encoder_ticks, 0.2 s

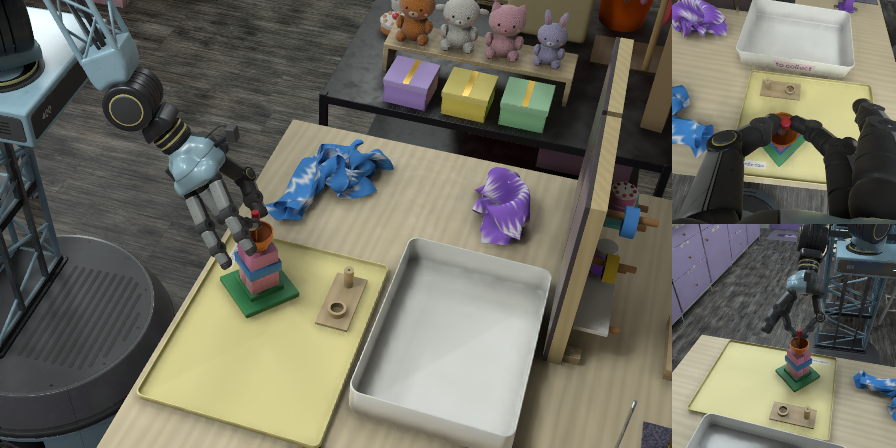R joints 48 22 22 135 139 19 -78, 641 -216 972, 69 -1 -72, 1 -100 2, 8, tips 0 -15 175, 30 98 175, 0 16 178, -30 99 175. Torso joints 482. Base. Camera 1040 -1297 2029, -17 71 -69, 97 25 2
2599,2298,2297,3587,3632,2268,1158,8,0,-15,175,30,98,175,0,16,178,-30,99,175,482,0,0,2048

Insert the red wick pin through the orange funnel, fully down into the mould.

2563,2299,2265,3589,3674,2273,1124,0,0,-6,172,30,97,176,0,1,172,-30,99,175,482,0,0,2048
